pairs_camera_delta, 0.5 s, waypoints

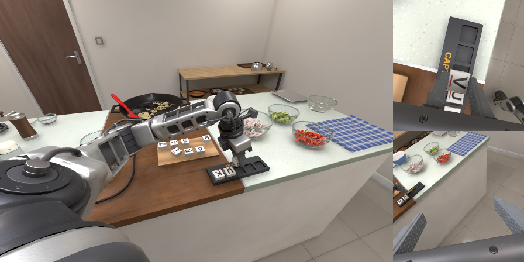R 366 127 -43, 27 5 96, 94 22 -27, 110. L 141 90 524, 32 73 61, 31 53 -79, 31. Base. Head 43 33. Camera 430, 0 -84 -54

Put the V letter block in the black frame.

R: position x=+0 y=+0 z=+0 | L: position x=+9 y=+15 z=+8 rotation rx=-0.6 ry=+0.3 rz=-0.4 grip=-6 | base forward=+0 left=+0 turn_left=+0.0
